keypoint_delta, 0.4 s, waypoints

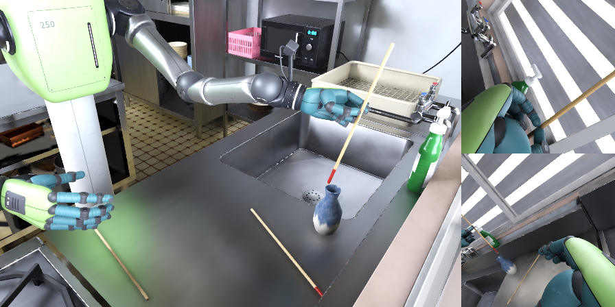R -254 374 499, 69 29 66, 69 -1 -72, 96, tips 15 -12 123, 21 106 124, 4 106 125, -13 107 122, -28 104 102. L 277 279 628, 51 10 -86, -85 -10 -52, 0, tips 18 -35 106, 19 -52 108, 6 -44 65, -10 -42 57, -21 -41 52. Camera 1418, 1 51 86, 100 -1 0

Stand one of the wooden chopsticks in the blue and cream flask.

R500500500 L509591522477496489487492490t500497499i501504497m500500500r500500500l501500500
